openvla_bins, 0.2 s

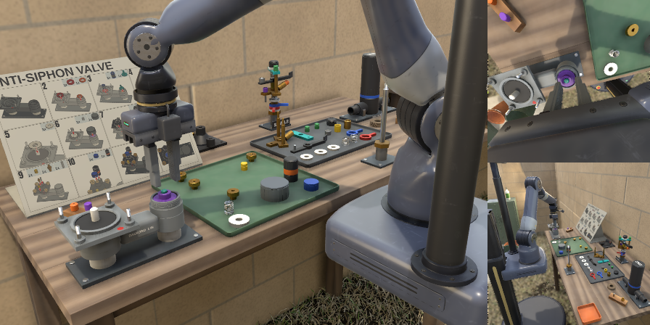R -135 23 809, 4 92 38, 79 -27 56, 27. Base. Camera 443, -4 -93 -37

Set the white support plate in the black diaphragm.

152 122 135 128 128 128 62 128 128 128
